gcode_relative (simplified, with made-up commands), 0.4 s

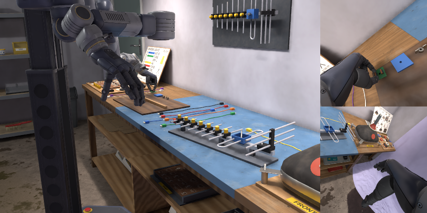R 291 -458 265, 0 0 -100, 94 -34 0, 96, tips 15 -12 123, 21 106 124, 4 106 125, -13 107 122, -28 104 102. L 221 795 44, 3 2 -100, -83 -55 -4, 1, tips 15 -36 124, 15 -61 125, 6 -44 70, -10 -40 61, -21 -39 55. Base. Camera 475 -1288 452, -9 96 -24, 100 9 -4

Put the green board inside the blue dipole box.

T2 G91 G1 X-0.3 Y-0.5 Z8.0 A0.0 B0.0 C0.0 S0.6
T2 M100 (index) 0.3 0.9 -0.1
T2 M100 (middle) 0.1 -0.2 -2.7
T2 M100 (ring) 0.1 -0.9 -2.5
T2 M100 (little) -0.7 -0.1 -2.1
